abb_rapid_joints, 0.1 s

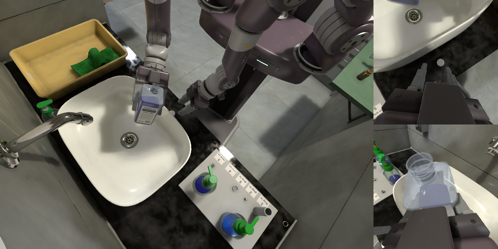R joints 8 27 47 107 -37 -62 -20, 495 -132 973, 77 42 -48, 60 -75 28, 67. L joints -41 36 46 101 -6 -36 -7, 357 -83 861, 38 -40 -83, -79 -61 -6, 44. Torso joints 781. Base. Camera 679 83 1476, -40 -16 -90, -59 79 13
T_ROB_R: MoveAbsJ [8.0,27.2,47.4,106.5,-36.5,-62.1,-19.9], vmax, fine, tool0;
T_ROB_R: g_MoveTo 66.8;
T_ROB_L: MoveAbsJ [-40.7,36.0,45.9,100.7,-5.6,-36.2,-7.4], vmax, fine, tool0;
T_ROB_L: g_MoveTo 44.3;
Set_torso [780.6];
Set_base [0.0,0.0,0.0];

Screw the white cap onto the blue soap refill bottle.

T_ROB_R: MoveAbsJ [7.3,28.4,47.4,105.1,-35.7,-62.1,-20.2], vmax, fine, tool0;
T_ROB_R: g_MoveTo 61.2;
T_ROB_L: MoveAbsJ [-44.7,43.9,48.4,94.3,-0.9,-43.6,-1.5], vmax, fine, tool0;
